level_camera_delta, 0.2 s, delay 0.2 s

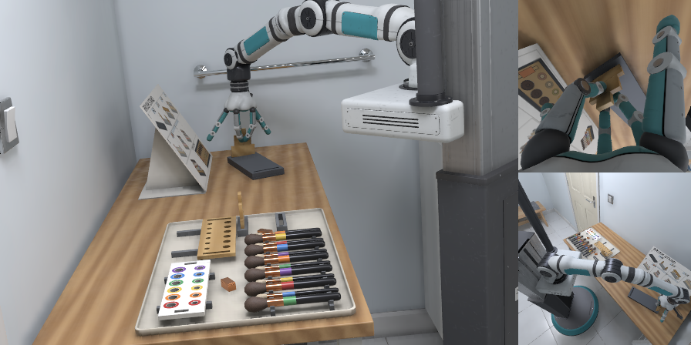R -102 492 2269, -4 100 -4, 34 -2 -94, 3, tips 0 -9 145, 100 -32 140, 6 8 146, -6 8 146, -100 -33 140. Base. Camera 571, -3 26 97, 100 10 0

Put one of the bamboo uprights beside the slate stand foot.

R497509499502500495522t500531474i500500500m484474476r516474476l500500500
